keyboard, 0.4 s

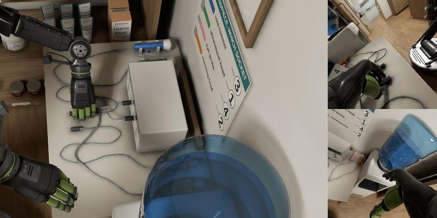R -142 932 358, 0 100 0, 100 0 -8, 96, tips 15 -12 123, 21 106 124, 4 106 125, -13 107 122, -28 104 102. L -132 1292 772, -5 100 -4, -18 3 98, 21, tips 15 -30 124, 21 -65 125, 4 -66 125, -13 -65 122, -28 -67 109. Base. Camera 1309, 10 84 53, 99 -12 0

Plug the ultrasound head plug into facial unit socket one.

L> f2 x12 thumb 1 -9 -2 index 0 5 -2 middle 0 3 -2 ring 0 5 0 little 1 5 0
